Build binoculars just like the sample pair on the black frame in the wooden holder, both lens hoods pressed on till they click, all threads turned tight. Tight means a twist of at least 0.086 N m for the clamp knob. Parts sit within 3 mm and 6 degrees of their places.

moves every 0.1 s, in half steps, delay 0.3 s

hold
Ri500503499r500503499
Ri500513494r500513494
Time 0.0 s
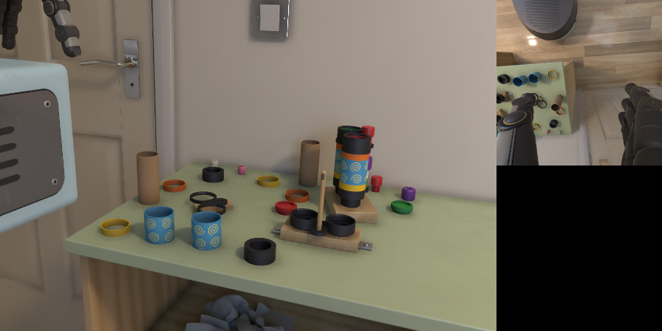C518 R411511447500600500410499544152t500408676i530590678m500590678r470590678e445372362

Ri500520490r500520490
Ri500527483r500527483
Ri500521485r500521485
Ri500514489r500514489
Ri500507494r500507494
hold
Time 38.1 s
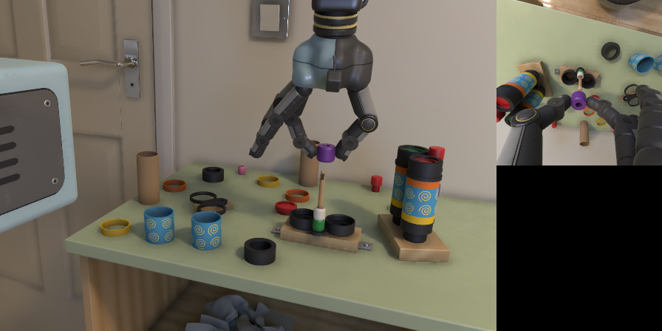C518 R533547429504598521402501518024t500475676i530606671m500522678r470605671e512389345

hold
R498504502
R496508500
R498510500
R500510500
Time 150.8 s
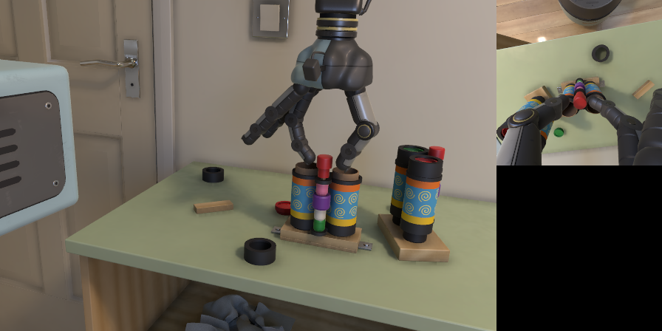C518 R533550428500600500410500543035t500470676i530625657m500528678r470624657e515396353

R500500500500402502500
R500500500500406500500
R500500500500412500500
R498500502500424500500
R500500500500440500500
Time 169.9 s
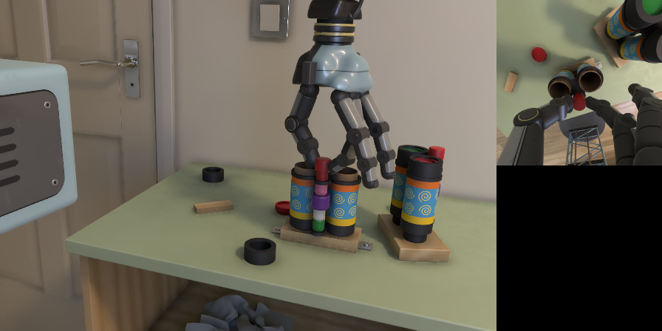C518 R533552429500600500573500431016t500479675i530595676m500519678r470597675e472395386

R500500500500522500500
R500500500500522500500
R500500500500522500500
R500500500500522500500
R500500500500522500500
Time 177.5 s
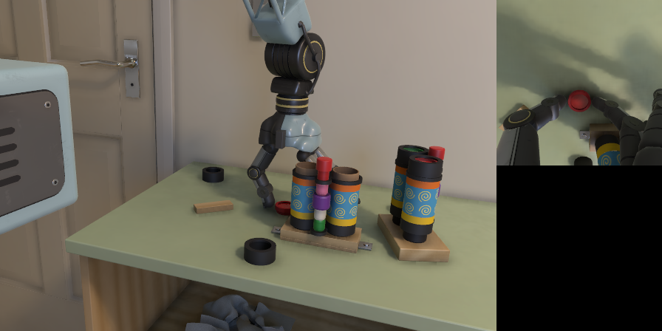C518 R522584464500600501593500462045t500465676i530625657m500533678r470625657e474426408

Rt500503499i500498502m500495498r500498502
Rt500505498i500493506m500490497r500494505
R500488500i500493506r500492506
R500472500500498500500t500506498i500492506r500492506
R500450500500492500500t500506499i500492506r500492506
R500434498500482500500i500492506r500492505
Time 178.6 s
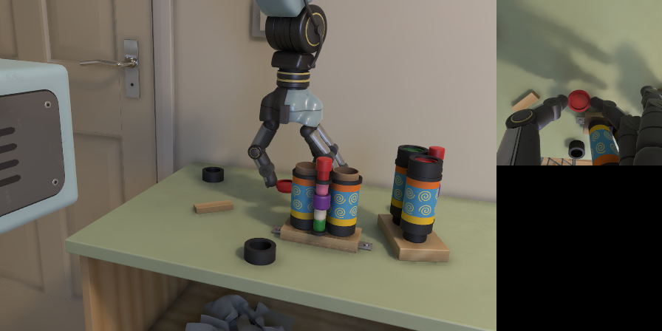C518 R522570464500600501597500475038t500468676i530610668m500530678r470609668e473416402

R514438438498452502500
R516462423498454500500r500495502
R517482417500458500500i500497501
R514500428498468502500
R512512446498482502500
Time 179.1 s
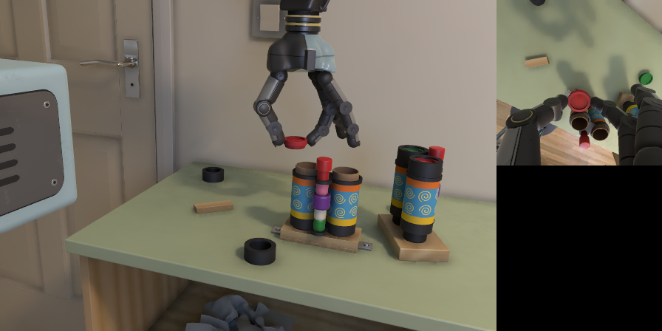C518 R524548454500600502598500521038t500468676i530598675m500530678r470597675e476398387

R505520470
R502522488500498500500
R500516498
hold
R500500500
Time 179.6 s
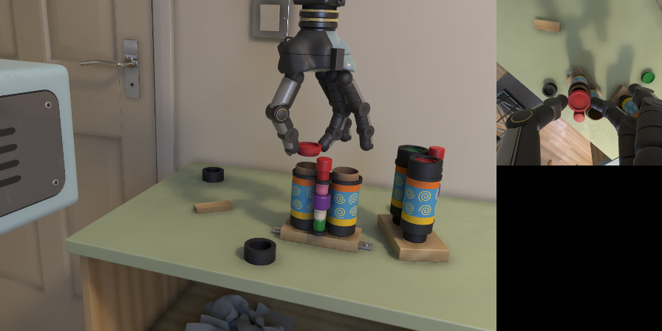C518 R528547438500600501590500544038t500468676i530595676m500530678r470595676e481391378

hold
hold
hold
R500502502496500498500
R500504504486500494500
R498506506478500491500
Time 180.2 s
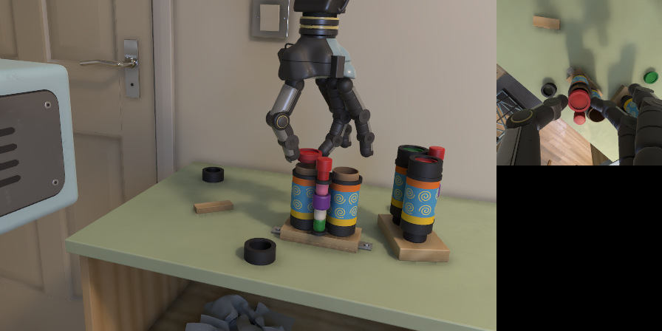C518 R528549438500600501590500544038t500468676i530595676m500530678r470595676e482392378

R498508508476500489500
R498506506478500489500
R500506504
hold
R500502500
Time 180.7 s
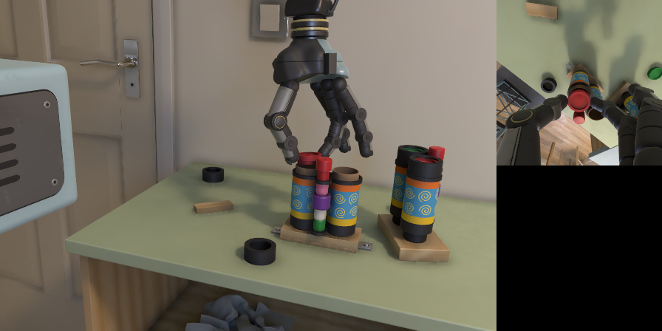C518 R528551439506599487590501544038t500468676i530595676m500530678r470595676e475397386

R498502502
R496502502504500502500
R500502500510500504500
R504500494516500508500
R504502494518500509500
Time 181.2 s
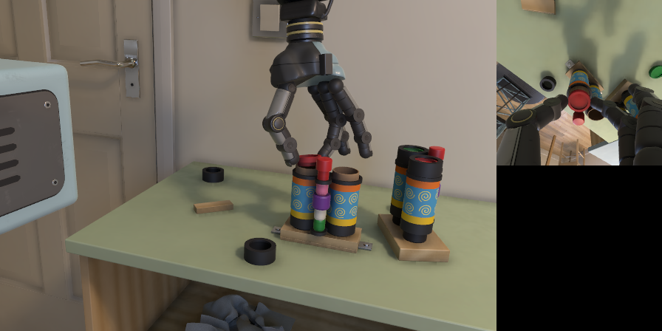C518 R527552439508598483590500544038t500468676i530595676m500530678r470595676e472400390

R502504492518500509500
R504504494516500508500t500504499m500495499
R502502494512500506500t500501500m500499500
R502502498t500499500m500501500
R500500498502500502500
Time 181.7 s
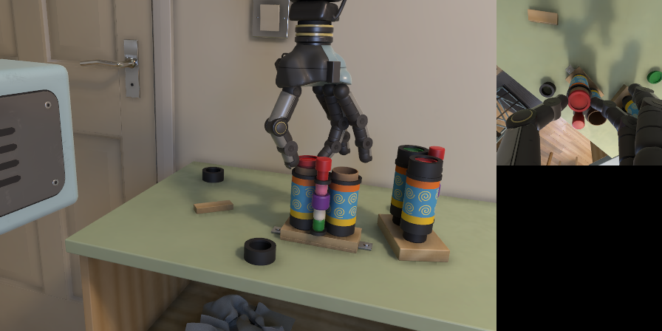C518 R528553438501600497590500544038t500468676i530595676m500530678r470595676e480396383

R498500500t500499500m500501500
Rt500498500
Rt500495500m500504500
hold
Ri500511494r500511494
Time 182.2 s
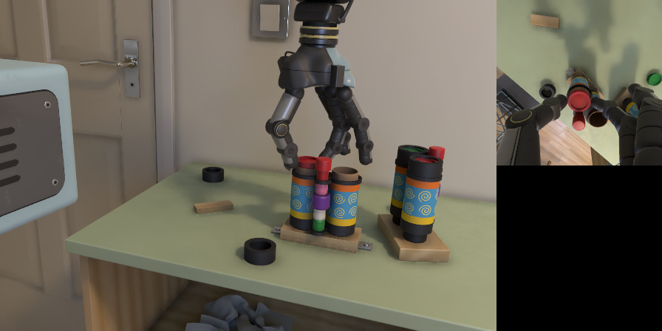C518 R528553438499600501590500544042t500466676i530595676m500532678r470595676e484395380

Ri500517491m500502500r500520489
R500492500i500517490r500520488
R500478500i500515490r500514490
R502462500t500498500i500513490m500503500r500511491
R504450502i500510492r500508494
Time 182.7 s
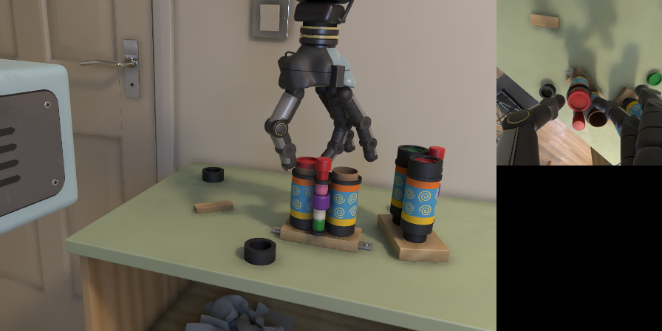C518 R528553438499600501590500544050t500462676i530608670m500536678r470609669e484395380

R512454508i500506495m500502500r500506496
R527470517r500503498
R547496527i500502499
R567518538
R579530546r500502498
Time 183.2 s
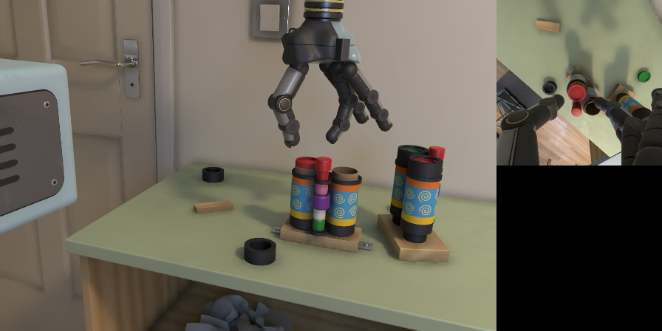C518 R530543439499600501590500544054t500460676i530623658m500538678r470624657e481390376

R584540549
R586544551
R586548551
R584550549502502498500
R584552549
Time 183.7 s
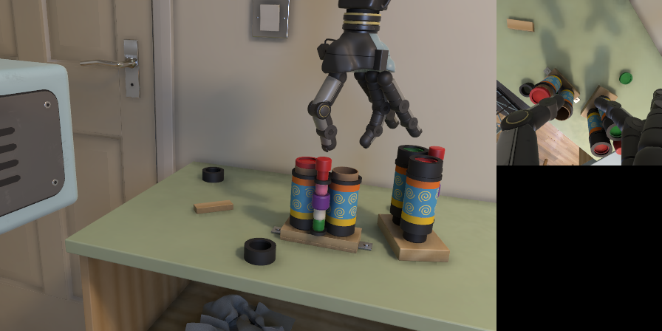C518 R548549450498600500590501544055t500460676i530625657m500538678r470623659e491402383

R582556550
R579560548
R569562540
R555562532
R537556521502500496500
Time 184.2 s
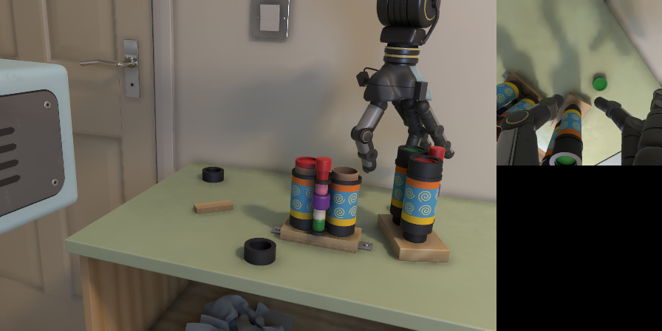C518 R570562464498600500590501543055t500460676i530625657m500538678r470623659e505426392

R516544512
R502526504
hold
R500502500
hold
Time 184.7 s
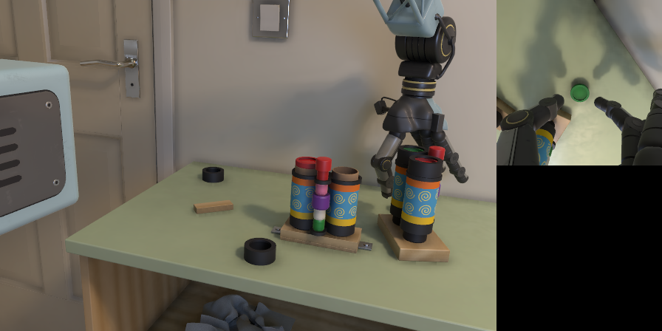C518 R580576470500600501590500543055t500460676i530625657m500538678r470623659e513448396

hold
R500510500
R502524500
R502532500
R502532500t500502500m500498500r500502498
R500522500t500505500m500495500
